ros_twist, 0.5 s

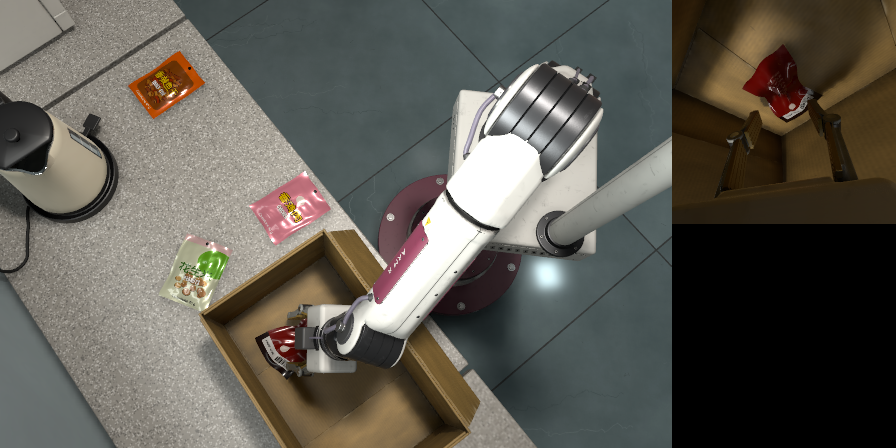R 402 431 930, 41 1 -91, -12 99 -4, 72. Camera 331 487 1966, 3 -25 -97, -99 -12 0

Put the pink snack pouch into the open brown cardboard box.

twist: {linear: {x: -0.002, y: -0.055, z: 0.157}, angular: {x: 0.38, y: 0.11, z: -0.60}}
gripper: {position: 0.072}
